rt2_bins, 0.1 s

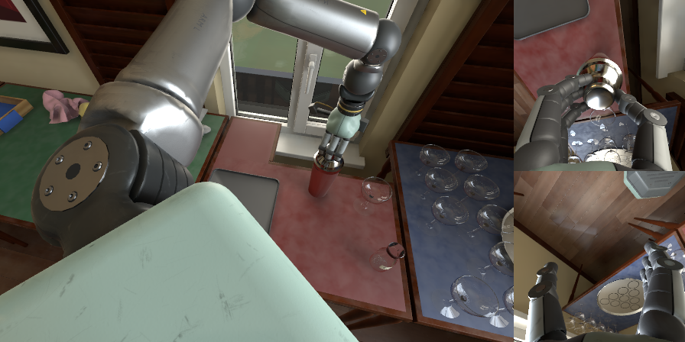R 424 -541 1082, 0 0 -100, 0 100 0, 126, tips 0 -75 145, 23 74 147, 0 74 147, -23 74 147. L 560 287 964, -1 0 -100, 94 34 -1, 41, tips 0 30 144, 23 -19 146, 0 -29 146, -23 -17 146. Base. Head 52 53. Camera 100 57 1484, 37 47 -80, 79 -62 0

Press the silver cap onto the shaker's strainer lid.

0 128 128 128 128 128 128 0 128 128 128 128 128 128 128 128 128 128 128 128 128 128 128 128 128 128 202 128 132 130 128 126 129 128 126 129 128 126 129 128 128 128 128 128
